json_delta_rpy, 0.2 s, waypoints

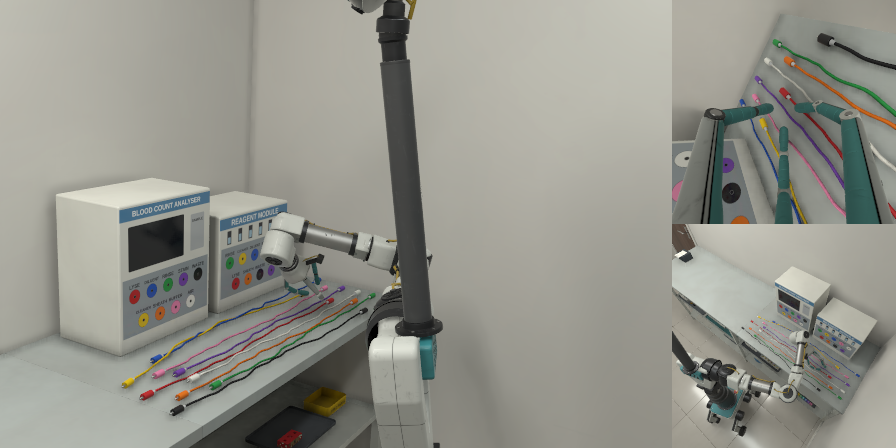R 370 -752 962, -23 -75 -61, 18 59 -79, 38, tips 0 -25 200, 22 13 199, -22 12 200. Base. Camera -3 1280 1660, 15 -96 -23, -98 -17 6

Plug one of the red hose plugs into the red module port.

{"arm": {"position": {"x": -29.0, "y": -9.9, "z": -0.5}, "rotation": {"roll": 0.0, "pitch": 0.0, "yaw": -3.5}, "thumb": {"thumb_x": 0.0, "thumb_y": -0.2, "thumb_z": 0.3}, "index": {"index_x": 0.1, "index_y": 0.1, "index_z": 0.0}, "middle": {"middle_x": 0.1, "middle_y": 0.1, "middle_z": 0.1}}}
